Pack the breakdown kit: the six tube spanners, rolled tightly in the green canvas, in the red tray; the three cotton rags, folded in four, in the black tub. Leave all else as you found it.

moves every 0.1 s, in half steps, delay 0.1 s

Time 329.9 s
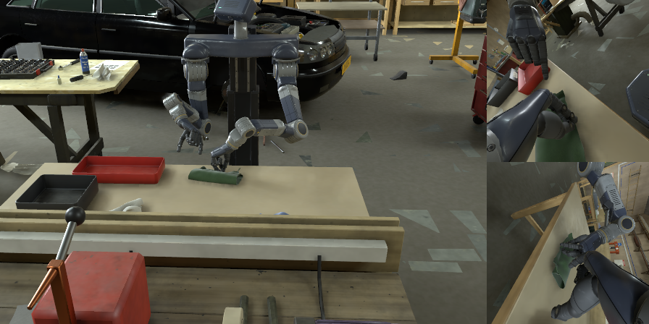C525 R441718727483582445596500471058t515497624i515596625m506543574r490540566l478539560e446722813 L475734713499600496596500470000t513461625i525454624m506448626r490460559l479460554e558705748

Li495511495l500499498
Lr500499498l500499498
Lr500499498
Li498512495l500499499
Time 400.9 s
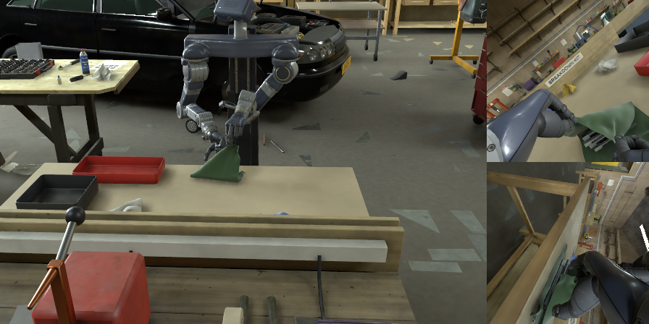C525 R470727723475550417596500471053t515500624i515593625m506543574r490540566l479539560e427709841 L485701708486591460530542585000t515455624i525456624m507450626r489457556l478458551e509707815

R501498501 L503498503e551542465
Le554538462
L501498501e551532463
Le547528464
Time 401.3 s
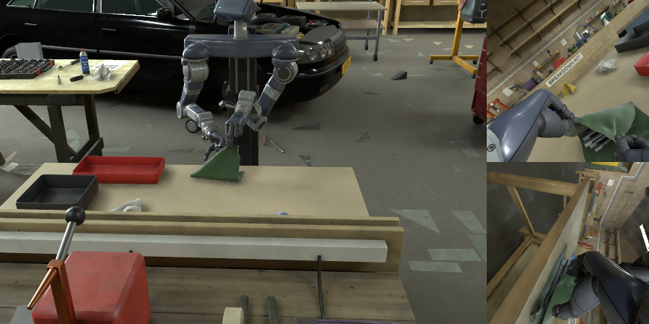C525 R470727723474550417596500471053t515500624i515593625m506543574r490540566l479539560e427709841 L485701708486591460530542586000t515455624i525456624m507450626r489457556l478458551e520715807

L501498501499500501500e544522467
Le540518469
Le534514472
L503500503
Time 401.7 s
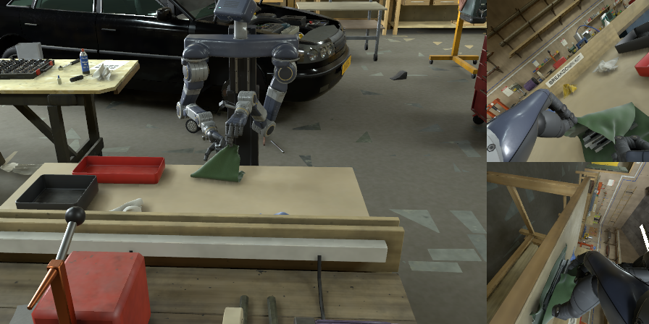C525 R470727723474550417596500471053t515500624i515593625m506543574r490540566l479539560e427709841 L485701707486590460530543585000t515455624i525456624m507450626r489457556l478458551e528719800

hold
hold
L500498503
hold
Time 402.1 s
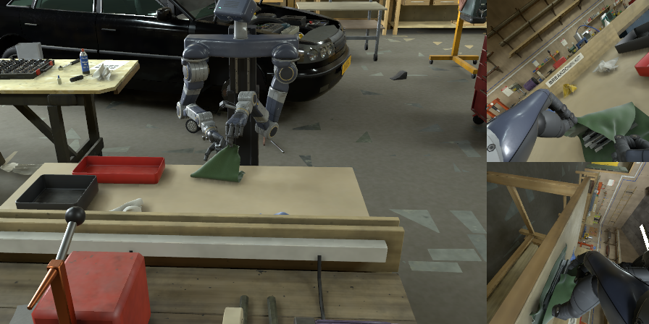C525 R470727723474550417596500471053t515500624i515593625m506543574r490540566l479539560e427709841 L485701708486590460530543585000t515455624i525456624m507450626r489457556l478458551e529720799

hold
hold
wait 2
R497496503507500498500t500509500i500492500 L498498493
R493494502514500497500t500512500i500488500 L495500482
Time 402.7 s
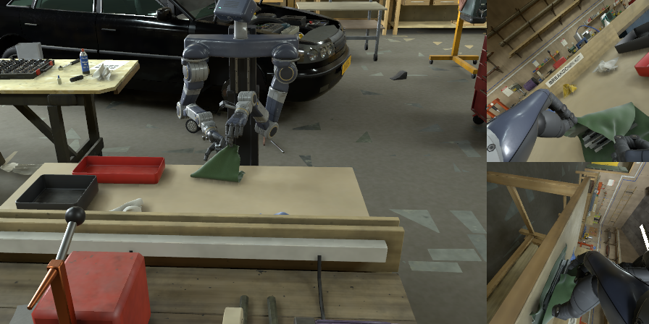C525 R469727723475552418596500470050t515502624i515591625m506543574r490540566l479539560e427710841 L485701707486590460530543585000t515455624i525456624m507450626r489457556l478458551e528719799

R490490502518500495500t500512500i500488500 L493502472e459486497
R490488502521500492500t500511500i500488500 L490502466e448480501
R489488503522500493500t500510500i500488500 L489502465500500500500e448478498
R487488502521500495500t500509500i500489500 L490504466e452476496
